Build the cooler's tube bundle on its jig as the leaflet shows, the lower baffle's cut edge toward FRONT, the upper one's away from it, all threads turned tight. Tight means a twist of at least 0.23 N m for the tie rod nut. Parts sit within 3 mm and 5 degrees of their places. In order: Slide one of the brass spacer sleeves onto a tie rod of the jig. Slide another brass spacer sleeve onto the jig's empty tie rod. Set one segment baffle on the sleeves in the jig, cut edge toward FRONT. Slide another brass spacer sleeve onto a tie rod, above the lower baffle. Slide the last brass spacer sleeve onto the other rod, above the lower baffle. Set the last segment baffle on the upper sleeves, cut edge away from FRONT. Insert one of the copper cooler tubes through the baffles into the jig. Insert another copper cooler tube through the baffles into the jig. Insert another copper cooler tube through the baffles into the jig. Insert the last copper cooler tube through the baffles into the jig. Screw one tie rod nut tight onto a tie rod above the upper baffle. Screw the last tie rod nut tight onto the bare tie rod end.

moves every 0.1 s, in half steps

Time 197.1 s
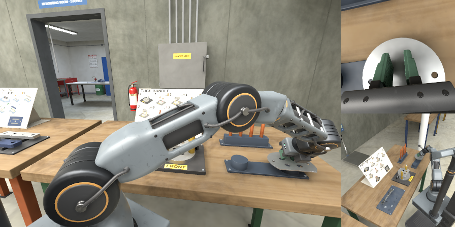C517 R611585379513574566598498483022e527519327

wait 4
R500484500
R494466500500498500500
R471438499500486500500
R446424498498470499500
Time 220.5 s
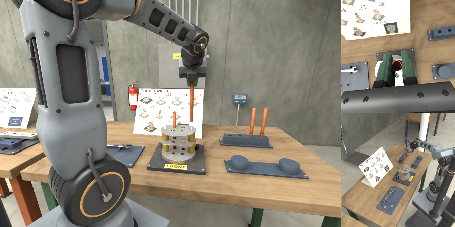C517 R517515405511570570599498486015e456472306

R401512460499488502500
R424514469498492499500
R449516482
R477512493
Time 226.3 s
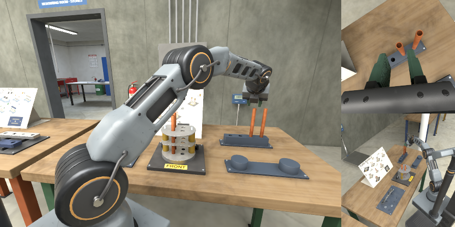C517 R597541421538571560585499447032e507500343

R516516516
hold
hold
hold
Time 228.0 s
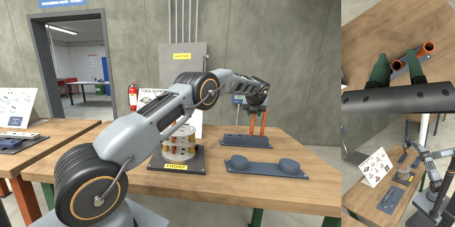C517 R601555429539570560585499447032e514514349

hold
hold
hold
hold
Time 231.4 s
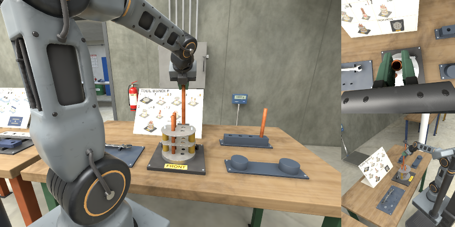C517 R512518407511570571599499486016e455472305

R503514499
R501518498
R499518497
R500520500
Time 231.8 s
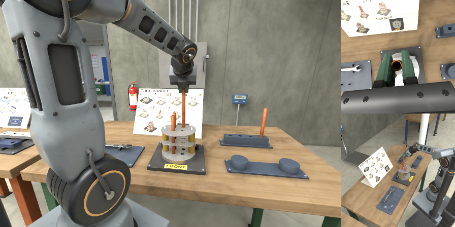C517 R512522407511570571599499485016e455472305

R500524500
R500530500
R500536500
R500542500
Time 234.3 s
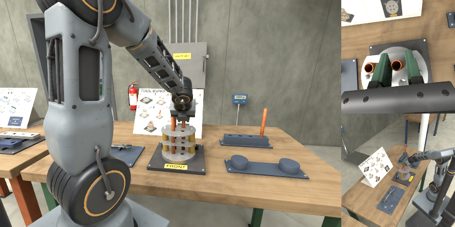C517 R512553407511571570599499485027e463472315

hold
hold
R499484491
R497466482
R503444471
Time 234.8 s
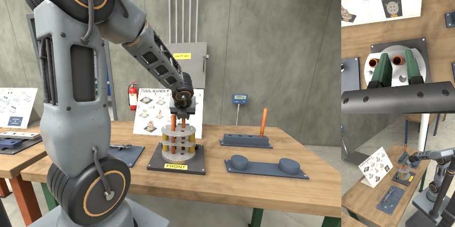C517 R511548404511571570599499485027e461472312

R515434471500502500506
R550438482500506500500
R583450497503512499500
R606468511506516500500
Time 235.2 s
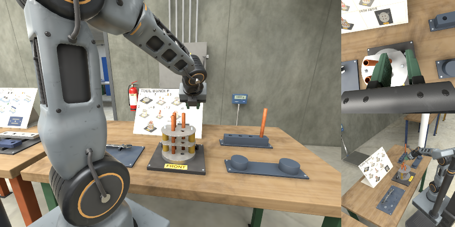C517 R524536401516569570598499479032e458472309

R612480517509518499500
R615490522507520498500
R616494524508520496500
R614498526508520496500
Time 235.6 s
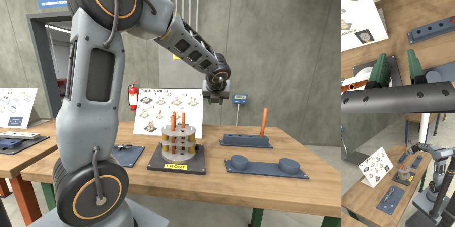C517 R548534405526565571594499466033e470473319

R614502526509520497500
R615506528508522496500
R614508530508522496500
R614508532508522496500
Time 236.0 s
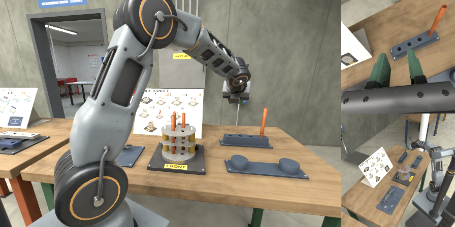C517 R572535411538561570588499453033e485479328

R614510532508520494500
R614512532508520494500
R612516531508520494500
R607518532506518495500
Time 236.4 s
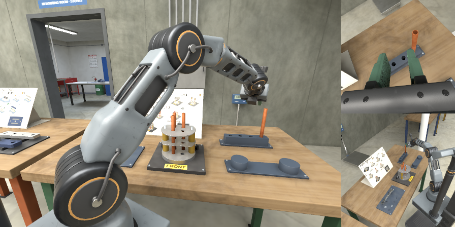C517 R596538417549556566581499441033e500490337

R597520531503514497500
R574520526503508497500
R549516518503504497500
R522508511
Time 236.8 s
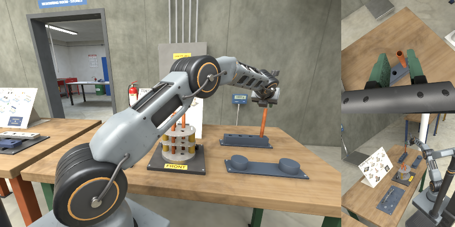C517 R610541421553554565578499437033e511505343

R507504504
R499500502
hold
hold
hold
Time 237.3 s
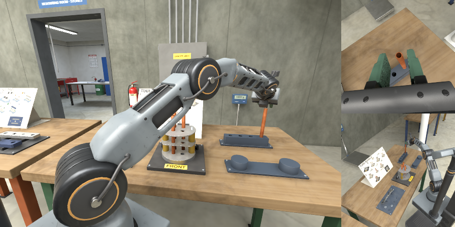C517 R610541421554554565577499437033e512506343

R506516508
R512532516
R516546522
R516546522
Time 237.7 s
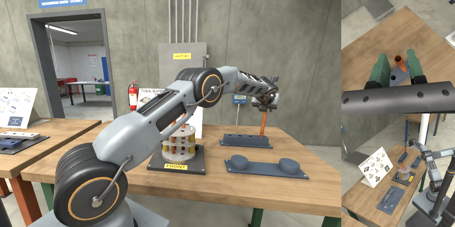C517 R613548425554554565577499437033e514511346

R515542519
R512532516
R506516508
hold
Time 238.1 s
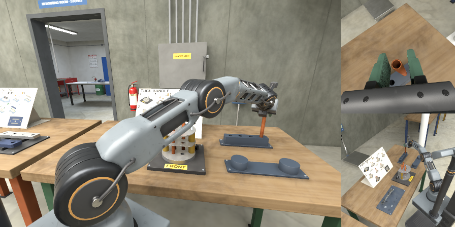C517 R615554427554554565577499437033e517519348

R500500500
hold
R500500500500500500468
hold
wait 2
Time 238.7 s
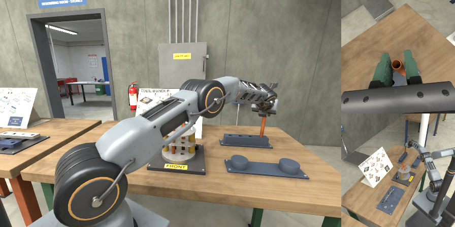C517 R615554427554554565577499437019e517519348

hold
hold
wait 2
R500484500
R500464500
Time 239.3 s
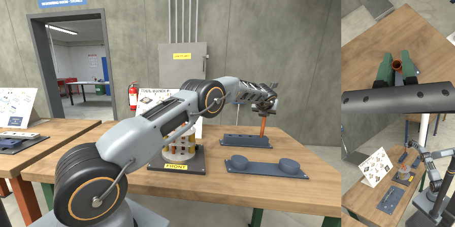C517 R615553427554554565578499437016e517519348

R500440500
R496430499
R479430493
R458440487500498500500
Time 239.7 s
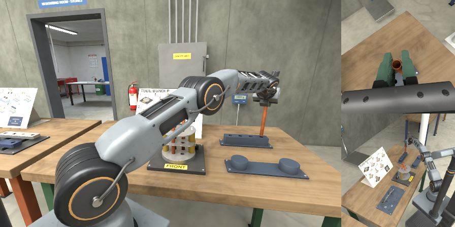C517 R613540427554554565578499437016e515515347

R433446481500492500500
R414452475500488500500
R404458472500484500500
R400462470500482500500
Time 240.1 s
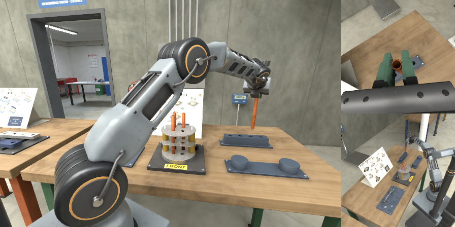C517 R596530422549554569582499443016e502494340

R400466470499480502500
R398468470499482502500
R398470472500482500500
R396472471500480500500
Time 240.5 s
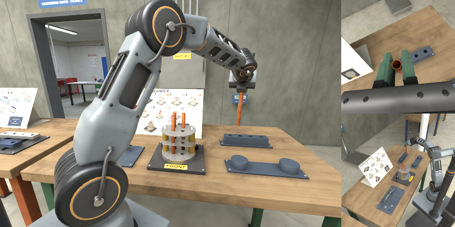C517 R575523416540554574589499454016e487481330

R396474471500480500500
R398476470500480500500
R396478469500482500500
R396478469499482502500
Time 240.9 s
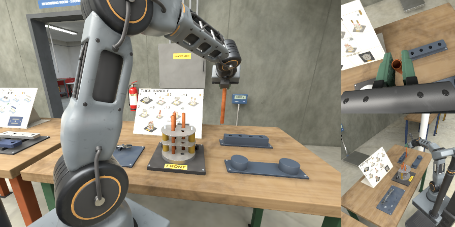C517 R553518410530553579594499466016e472474320

R395480469499480502500
R395484469500480500500
R396486469500482500500
R394490470500482500500
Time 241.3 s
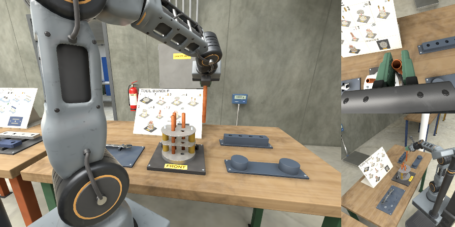C517 R531514403519553582598499478016e458472308

R400498470497484501500
R410504473499488502500
R435514481
R462520488500496500500
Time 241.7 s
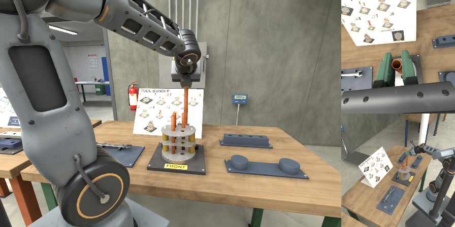C517 R512515398512553584599499486016e447473298

R485514495
R494504498
hold
hold
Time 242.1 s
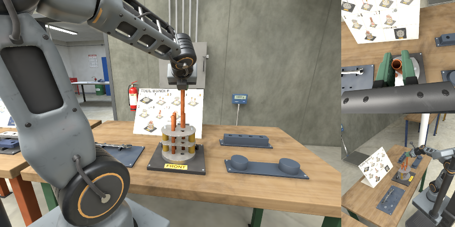C517 R510517398511554584599499487016e446473296

R502508501
R501516503498500499500
R501520503
R500518500
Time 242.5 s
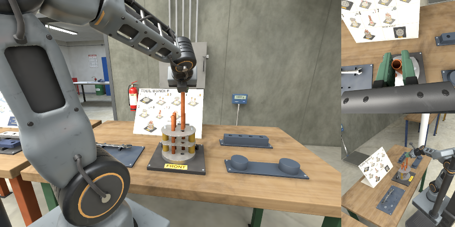C517 R510520398511555583599499487016e447473297

R499520497
R501522498
R500530500
R500538500
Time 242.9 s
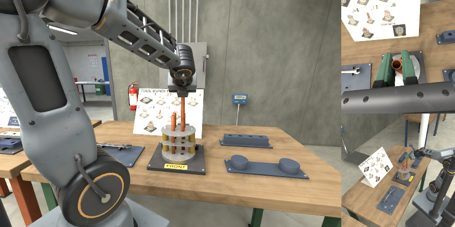C517 R510525398511555583599499487016e448473298

R500544500
R500544500
R500544500
R500544500
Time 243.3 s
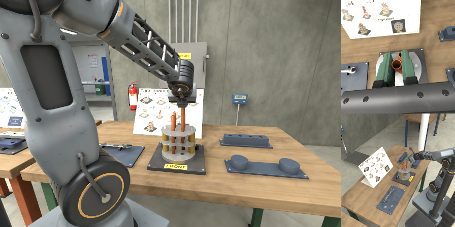C517 R510534398511555583599499487016e450472301

R500544500
R501544498
R500544500
R500544500
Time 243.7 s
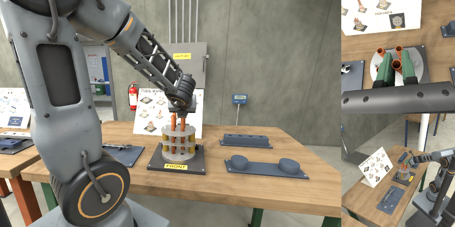C517 R510544398511555583599499487016e454472305

R500540500
R500534500
R500524500
R500516500
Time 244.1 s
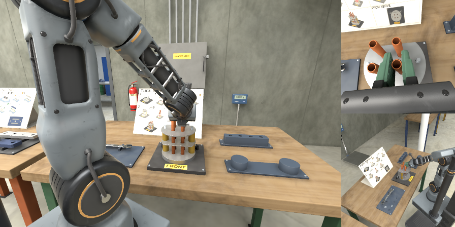C517 R510551398511556582599499487016e458472308

hold
hold
R500502500
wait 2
R500502500500500500511
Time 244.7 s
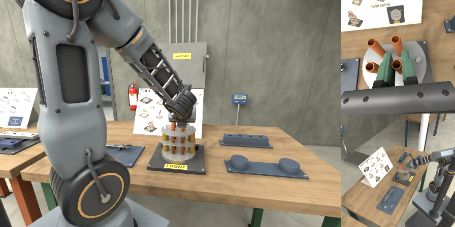C517 R510552397511555583599499487016e458472309

hold
hold
hold
hold
hold
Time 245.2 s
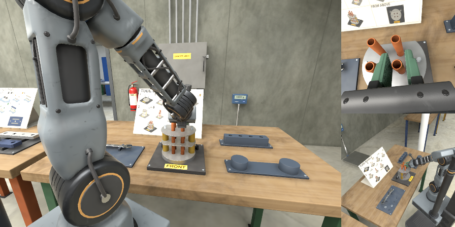C517 R510553398511555583599499487027e458472309

hold
hold
R499484491
R497468482
R490452474
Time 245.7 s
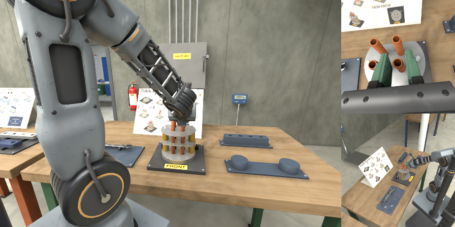C517 R510549396511555583599499487027e455472306

R477446472497494501500
R447458477493478502500
R417482484487458500500
R399504493482438498500
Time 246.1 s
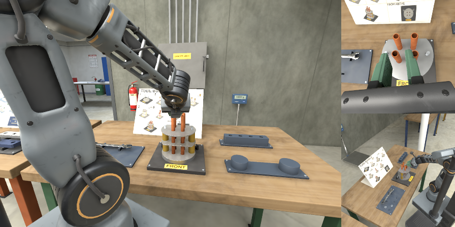C517 R499541391499559581600499503027e447473297

R398516497478424497500
R401524500477416495500
R406528499478414491500
R408530498479414487500
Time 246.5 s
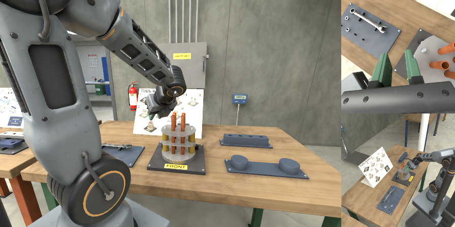C517 R479545391461571558583499556027e452472301

R412532499482414484500
R414534500486414483500
R418534501489414482500
R420534502494414479500
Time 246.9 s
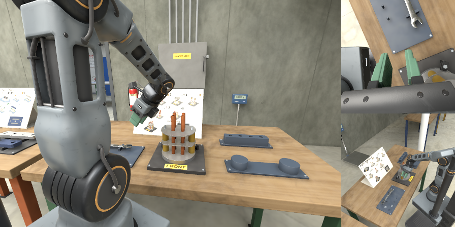C517 R461552392447582520535500594027e459472312

R422534502497414478500
R423536505501414477500
R427536506505416478500
R428536509509418480500
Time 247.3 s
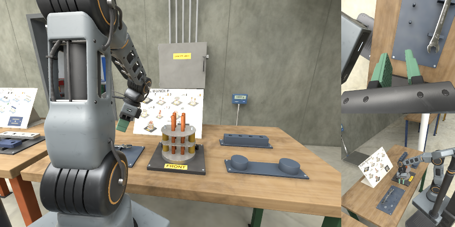C517 R444560393460591489473500596027e459473324

R430536509510418480500
R429538511514418481500
R431538514518418483500
R430538516521418486500
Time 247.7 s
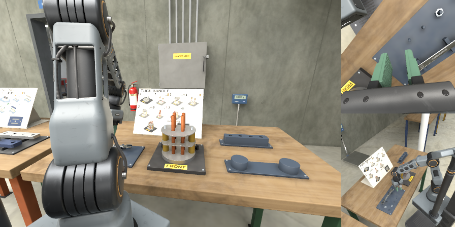C517 R429568395484597481423500563027e452476333

R429538517522418490500
R429540519523418495500
R427542519524420497500
R422546519521432498500
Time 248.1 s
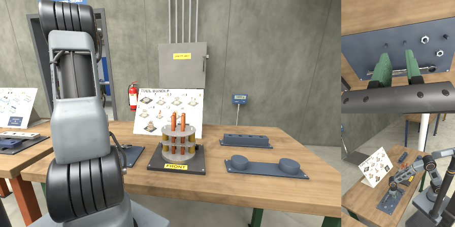C517 R414576399499600492400499508027e444479339

R421546519518446502500
R439540514511468504500
R462530509506486502500
R482516503
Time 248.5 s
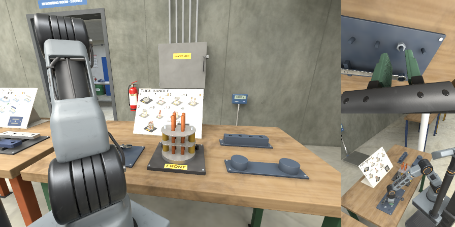C517 R401585402500600501402500480027e436484344

R495506503
hold
hold
hold
hold
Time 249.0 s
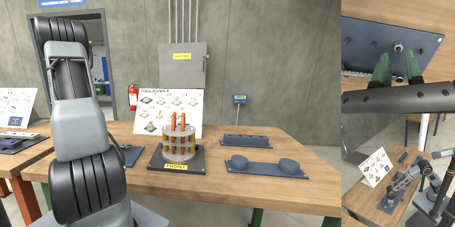C517 R400585403499600501402500480027e435484344

R500516500
R498532499500498500500
R498538499
R500532500
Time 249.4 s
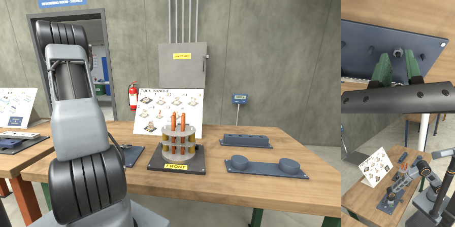C517 R400591403500600501402500480027e434486346

R500528500
R500524500
hold
hold
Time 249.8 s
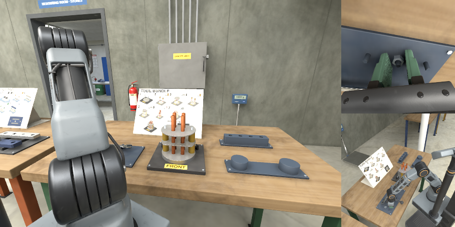C517 R400596403499600501402500480027e432488349

hold
hold
R500500500500500500474
hold
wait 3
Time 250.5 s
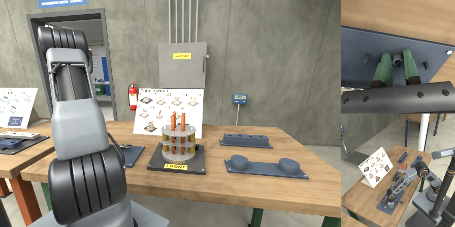C517 R400595403499600501402500480019e433488349

hold
hold
hold
R500484500
R504466499500498500500
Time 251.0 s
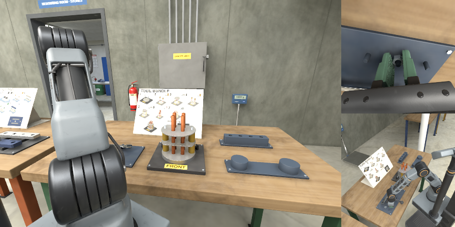C517 R400594403499600501402500480018e433487348

R519442500500490500500
R538428499498476499500
R560426502498454499500
R577434501500434500500
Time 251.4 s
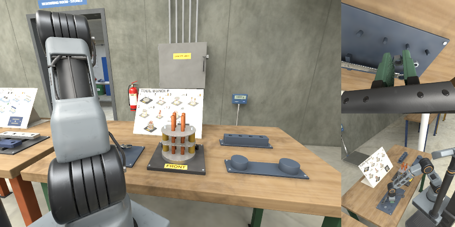C517 R407581403499600501408500462018e440481341

R587444503500422500500
R594450503501418498500
R596456501499418497500
R598458502499416497500
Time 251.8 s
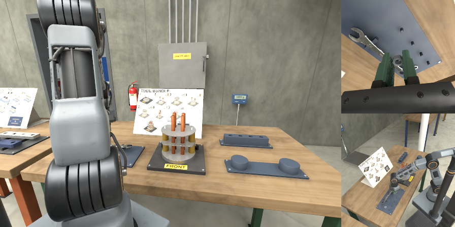C517 R427570403499600501444500417018e449476333

R600462502501416498500
R602464503501416498500
R602468503501416498500
R600470502498416499500
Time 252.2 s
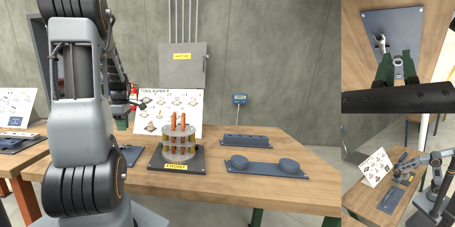C517 R448562403500600501501501400018e455474327

R602472503498416499500
R604472504501416498500
R604476504501418498500
R604480502501420498500
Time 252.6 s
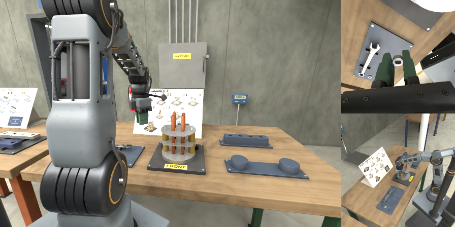C517 R469556403500600501558500419018e459474325

R602484503500432500500
R594488503500448500500
R572496504501470498500
R547502503501486498500
